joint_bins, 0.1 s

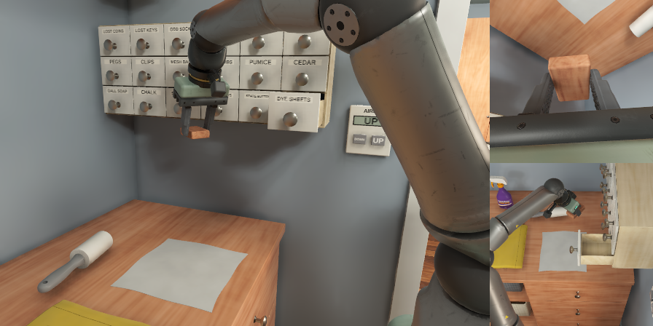R joints -38 32 -81 87 30 63 -2, 574 -194 334, 30 -30 -90, 65 76 -4, 44. Torso joints 530. Camera 233 473 433, 30 -92 -23, -95 -32 3

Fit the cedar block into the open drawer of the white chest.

117 117 121 129 121 132 120 79 128
